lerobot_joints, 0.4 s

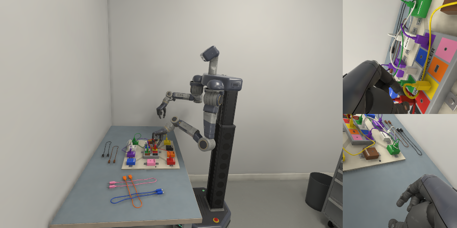R joints 105 65 -92 101 94 -69 -41, 360 -371 964, -8 11 -99, 82 57 0, 13, tips 15 27 124, 15 67 125, 6 44 74, -10 40 66, -21 39 60. L joints 46 12 -96 103 -35 -80 25, 439 90 883, 23 48 -85, -95 30 -9, 2, tips 15 -33 125, 17 -57 126, 7 -45 62, -10 -43 56, -22 -41 51. Torso joints 652. Base. Camera 499 1340 1485, -13 -95 -27, -99 12 5
{"right_j1.pos": 105.2, "right_j2.pos": 64.6, "right_j3.pos": -92.2, "right_j4.pos": 101.3, "right_j5.pos": 94.5, "right_j6.pos": -68.8, "right_j7.pos": -41.4, "right_grip.pos": 14, "right_thumb_x.pos": 15.2, "right_thumb_y.pos": 26.9, "right_thumb_z.pos": 124.4, "right_index_x.pos": 15.0, "right_index_y.pos": 67.0, "right_index_z.pos": 125.1, "right_middle_x.pos": 6.4, "right_middle_y.pos": 43.6, "right_middle_z.pos": 74.4, "right_ring_x.pos": -9.7, "right_ring_y.pos": 40.0, "right_ring_z.pos": 65.8, "right_little_x.pos": -21.4, "right_little_y.pos": 38.8, "right_little_z.pos": 59.7, "left_j1.pos": 46.3, "left_j2.pos": 11.9, "left_j3.pos": -95.7, "left_j4.pos": 102.7, "left_j5.pos": -35.1, "left_j6.pos": -79.6, "left_j7.pos": 24.9, "left_grip.pos": 2, "left_thumb_x.pos": 14.7, "left_thumb_y.pos": -33.4, "left_thumb_z.pos": 124.6, "left_index_x.pos": 16.6, "left_index_y.pos": -56.6, "left_index_z.pos": 126.2, "left_middle_x.pos": 6.8, "left_middle_y.pos": -44.8, "left_middle_z.pos": 62.3, "left_ring_x.pos": -10.0, "left_ring_y.pos": -43.3, "left_ring_z.pos": 55.8, "left_little_x.pos": -22.0, "left_little_y.pos": -41.5, "left_little_z.pos": 51.0, "t1.pos": 651.8, "forward.pos": 0.0, "left.pos": 0.0, "turn_left.pos": 0.0}

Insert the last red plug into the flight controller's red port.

{"right_j1.pos": 105.2, "right_j2.pos": 64.7, "right_j3.pos": -92.1, "right_j4.pos": 101.2, "right_j5.pos": 94.6, "right_j6.pos": -68.9, "right_j7.pos": -41.5, "right_grip.pos": 14, "right_thumb_x.pos": 15.4, "right_thumb_y.pos": 26.5, "right_thumb_z.pos": 124.1, "right_index_x.pos": 14.9, "right_index_y.pos": 66.6, "right_index_z.pos": 125.1, "right_middle_x.pos": 6.3, "right_middle_y.pos": 42.9, "right_middle_z.pos": 73.7, "right_ring_x.pos": -9.8, "right_ring_y.pos": 40.0, "right_ring_z.pos": 65.7, "right_little_x.pos": -21.1, "right_little_y.pos": 38.9, "right_little_z.pos": 59.2, "left_j1.pos": 58.6, "left_j2.pos": 16.7, "left_j3.pos": -112.5, "left_j4.pos": 102.6, "left_j5.pos": -35.9, "left_j6.pos": -75.8, "left_j7.pos": 34.1, "left_grip.pos": 0, "left_thumb_x.pos": 16.2, "left_thumb_y.pos": -43.7, "left_thumb_z.pos": 121.5, "left_index_x.pos": 18.1, "left_index_y.pos": -46.3, "left_index_z.pos": 121.8, "left_middle_x.pos": 6.8, "left_middle_y.pos": -44.8, "left_middle_z.pos": 63.1, "left_ring_x.pos": -10.1, "left_ring_y.pos": -43.5, "left_ring_z.pos": 55.5, "left_little_x.pos": -21.0, "left_little_y.pos": -40.7, "left_little_z.pos": 51.8, "t1.pos": 651.3, "forward.pos": 0.1, "left.pos": -0.1, "turn_left.pos": 0.0}
